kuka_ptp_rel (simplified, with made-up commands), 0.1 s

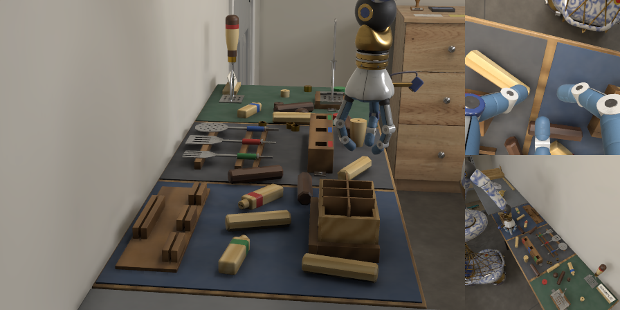R joints 39 28 3 124 -2 28 -108, 365 -223 92, 1 0 -100, 29 96 1, 38, tips 0 -27 146, 23 13 146, -23 13 146. Torso joints 576. Base. Camera 455 1135 512, 12 -94 -32, -99 -12 0

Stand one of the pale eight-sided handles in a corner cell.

PTP_REL {A1 2.61, A2 2.09, A3 -0.17, A4 -3.27, A5 0.42, A6 1.31, A7 -1.16}
GRIP(38.0)
